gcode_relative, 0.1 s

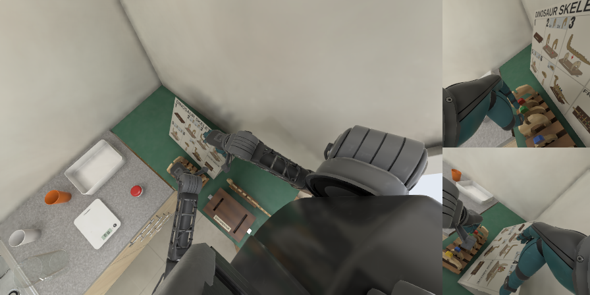R 343 -183 337, 0 0 -100, 100 0 0, 96, tips 15 -12 123, 21 106 124, 4 106 125, -13 107 122. L 422 -22 174, 0 0 -100, -100 1 0, 6, tips 16 -30 123, 17 -57 123, 6 -44 73, -10 -40 65. Base. Camera 193 -40 976, 20 -24 -95, -77 -64 0

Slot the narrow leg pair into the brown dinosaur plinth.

T2 G91 G1 X0.0 Y0.0 Z0.0 A0.0 B0.0 C0.0 S0.0
T2 M100 (thumb) 1.4 -5.2 -1.9
T2 M100 (index) 1.7 5.2 -2.2
T2 M100 (middle) -0.2 0.0 -2.7
T2 M100 (ring) 0.0 0.2 -2.6
